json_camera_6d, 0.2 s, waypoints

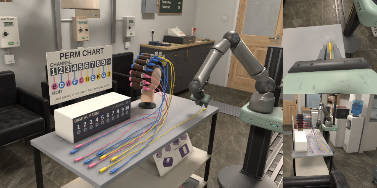R 406 73 1671, 41 51 76, 79 23 -58, 22. Base. Camera 1429, 4 -95 -32
{"arm": {"position": [0.406, 0.073, 1.671], "rotation": [0.466, -0.830, 0.308, 0.786, 0.227, -0.575], "gripper": 0.022}, "base": [0.000, 0.000, 0.000]}

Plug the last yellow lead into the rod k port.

{"arm": {"position": [0.411, 0.081, 1.683], "rotation": [0.459, -0.832, 0.311, 0.791, 0.223, -0.570], "gripper": 0.022}, "base": [0.000, 0.000, 0.000]}
